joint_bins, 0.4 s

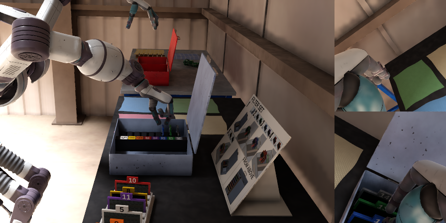R joints -11 134 39 113 -113 51 -96, 793 -250 956, 8 1 -100, 98 -17 8, 1, tips 22 42 153, 24 74 155, 9 54 93. L joints 21 131 40 103 111 -68 39, 686 307 1282, 0 0 -100, -100 0 0, 119, tips 21 13 152, 30 -130 154, 6 -130 154. Torso joints 305. Base. Camera 745 -1747 1535, 4 94 -34, 100 -3 3

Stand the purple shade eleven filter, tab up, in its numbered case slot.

144 121 128 128 145 135 112 4 128 128 128 128 128 128 128 128 128 128 128 128 128 128 128 128 255 128 128 128 128 128 128 128 128 128 128 128 128 128
